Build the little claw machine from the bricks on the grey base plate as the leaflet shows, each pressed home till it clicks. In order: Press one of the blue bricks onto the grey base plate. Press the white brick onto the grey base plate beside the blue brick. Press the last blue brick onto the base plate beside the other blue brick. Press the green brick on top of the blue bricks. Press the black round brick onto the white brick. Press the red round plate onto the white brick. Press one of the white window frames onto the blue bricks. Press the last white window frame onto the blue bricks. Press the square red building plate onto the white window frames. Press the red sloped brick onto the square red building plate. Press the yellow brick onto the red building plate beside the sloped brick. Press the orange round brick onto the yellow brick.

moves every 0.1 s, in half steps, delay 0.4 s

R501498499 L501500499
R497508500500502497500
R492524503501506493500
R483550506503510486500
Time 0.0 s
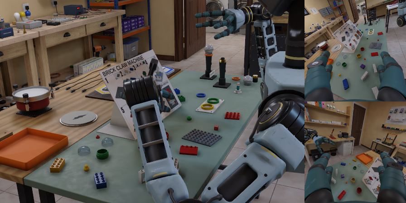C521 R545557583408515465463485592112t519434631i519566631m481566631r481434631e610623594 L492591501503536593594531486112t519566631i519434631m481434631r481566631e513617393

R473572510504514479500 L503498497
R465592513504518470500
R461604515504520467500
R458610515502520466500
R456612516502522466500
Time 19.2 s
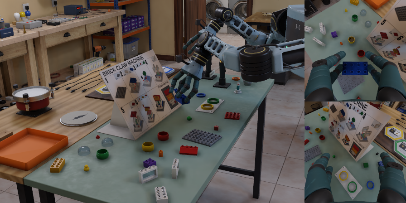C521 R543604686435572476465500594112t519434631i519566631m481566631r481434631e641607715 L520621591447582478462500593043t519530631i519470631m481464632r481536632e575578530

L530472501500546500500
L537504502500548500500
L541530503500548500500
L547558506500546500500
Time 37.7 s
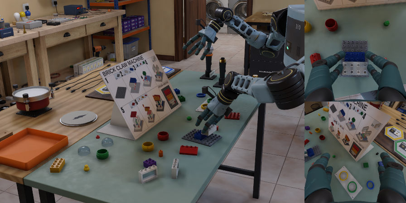C521 R543604686435572476465500594112t519434631i519566631m481566631r481434631e641607715 L545653591457584533560500580043t519530631i519470631m481463632r481536632e590589501

L501524496
L501520499
L501512499
L501506499
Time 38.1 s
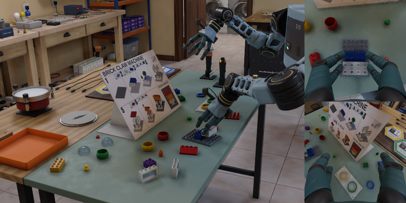C521 R543604686435572476465500594112t519434631i519566631m481566631r481434631e641607715 L546654590457584533560500580043t519530631i519470631m481463632r481536632e590589501

L501502499
L501502499
hold
hold
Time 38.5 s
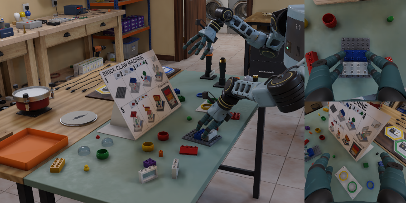C521 R543604686435572476465500594112t519434631i519566631m481566631r481434631e641607715 L546658590457584533560500580043t519530631i519470631m481463632r481536632e591591501

hold
hold
L501498501
hold
hold
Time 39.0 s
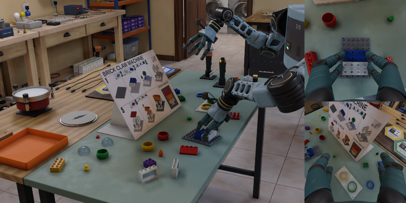C521 R543604686435572476465500594112t519434631i519566631m481566631r481434631e641607715 L545658590457584533560500580043t519530631i519470631m481463632r481536632e591591502

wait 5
L503502497
L503508497
L501514499
L501516499
L501520499
